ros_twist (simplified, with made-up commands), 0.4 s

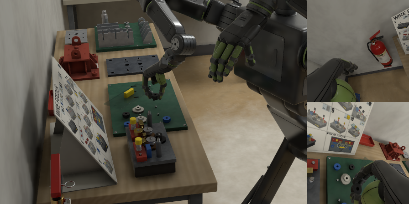R 341 -257 989, 0 1 -100, 49 -87 -1, 18, tips 15 30 124, 23 62 125, 7 64 126, -10 43 56, -22 42 51. L 403 211 1278, 0 0 -100, -100 0 0, 96, tips 15 12 123, 21 -106 124, 4 -106 125, -13 -107 122, -28 -104 102. Base. Camera 1109 1028 1766, -45 -76 -47, -85 53 -4

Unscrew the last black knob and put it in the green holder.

right_twist: {linear: {x: -0.117, y: -0.081, z: -0.142}, angular: {x: -0.02, y: 0.00, z: -1.47}}
right_gripper: {position: 0.003}
right_thumb: {thumb_x: -0.001, thumb_y: -0.005, thumb_z: 0.001}
right_index: {index_x: 0.002, index_y: 0.003, index_z: 0.000}
right_middle: {middle_x: 0.001, middle_y: 0.003, middle_z: 0.001}
right_ring: {ring_x: 0.000, ring_y: 0.000, ring_z: 0.000}
right_little: {little_x: 0.000, little_y: 0.000, little_z: 0.000}
left_twist: {linear: {x: 0.000, y: 0.000, z: 0.000}, angular: {x: 0.00, y: 0.00, z: 0.00}}
left_gripper: {position: 0.096}
left_thumb: {thumb_x: 0.000, thumb_y: 0.000, thumb_z: 0.000}
left_index: {index_x: 0.000, index_y: 0.000, index_z: 0.000}
left_middle: {middle_x: 0.000, middle_y: 0.000, middle_z: 0.000}
left_ring: {ring_x: 0.000, ring_y: 0.000, ring_z: 0.000}
left_little: {little_x: 0.000, little_y: 0.000, little_z: 0.000}
cmd_vel: {linear: {x: 0.000, y: 0.000}, angular: {z: 0.000}}
